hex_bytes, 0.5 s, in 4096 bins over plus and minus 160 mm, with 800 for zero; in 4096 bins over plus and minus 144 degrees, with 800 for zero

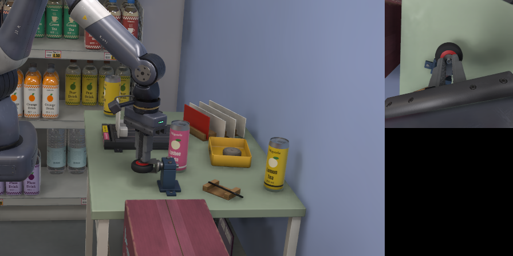R -74 622 1497, 0 100 0, -71 0 71, 15. Base. Camera 712, 3 34 94, 100 -8 0

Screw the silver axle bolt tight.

8007FA7FE7FD8014AADE3800800800
